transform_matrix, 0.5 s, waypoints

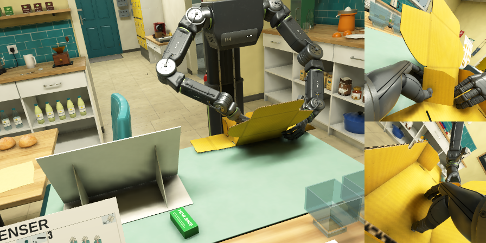R 415 -122 16, 11 0 -99, 10 99 1, 68, tips 12 -1 104, 17 80 105, 4 80 105, -11 80 102, -23 80 90. L 492 13 42, -30 -88 -37, -95 30 6, 18, tips 13 -27 102, 17 -59 105, 3 -56 104, -10 -58 102, -24 -59 92. Base. Camera 1531 -678 636, -90 21 -39, 28 95 -11
right matrix: -0.989 0.102 0.111 0.415 0.103 0.995 0.003 -0.122 -0.110 0.014 -0.994 0.016; gripper: 0.068; thumb: 0.012 -0.001 0.104; index: 0.017 0.080 0.105; middle: 0.004 0.080 0.105; ring: -0.011 0.080 0.102; little: -0.023 0.080 0.090
left matrix: -0.053 -0.953 -0.298 0.492 -0.371 0.296 -0.880 0.013 0.927 0.064 -0.370 0.042; gripper: 0.018; thumb: 0.013 -0.027 0.102; index: 0.017 -0.059 0.105; middle: 0.003 -0.056 0.104; ring: -0.010 -0.058 0.102; little: -0.024 -0.059 0.092
base: 0.000 0.000 0.000

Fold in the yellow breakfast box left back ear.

right matrix: -0.989 0.103 0.111 0.415 0.103 0.995 -0.001 -0.121 -0.110 0.011 -0.994 0.005; index: 0.017 0.079 0.105; middle: 0.003 0.080 0.105; little: -0.023 0.081 0.090
left matrix: 0.019 -0.994 -0.112 0.485 -0.349 0.098 -0.932 0.012 0.937 0.057 -0.345 0.045; gripper: 0.012; thumb: 0.011 -0.026 0.104; index: 0.018 -0.052 0.104; middle: 0.003 -0.050 0.104; ring: -0.010 -0.049 0.102; little: -0.023 -0.051 0.092
